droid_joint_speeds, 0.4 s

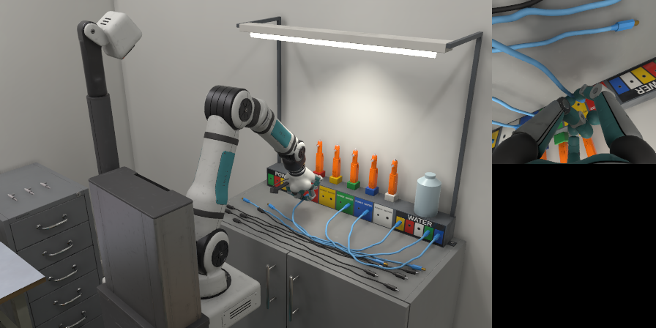R joints -13 18 111 4 24 -6, 640 145 66, 43 13 -89, 86 24 45, 39, tips 0 28 100, 9 1 142, 16 22 108, -16 22 108, -7 2 143. Torso joints 528. Base. Camera -586 -856 875, 63 67 -39, 72 -70 -3

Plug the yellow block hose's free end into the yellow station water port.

[0.11, 0.21, -0.18, -0.40, -0.03, 0.65, 0.75, 0.000, 0.000, 0.000, 0.000, 0.000, 0.000, 0.000, 0.000, 0.000, 0.000, 0.000, 0.000, 0.000, 0.000, 0.000, 0.000, 0.000, 0.000, 0.000]
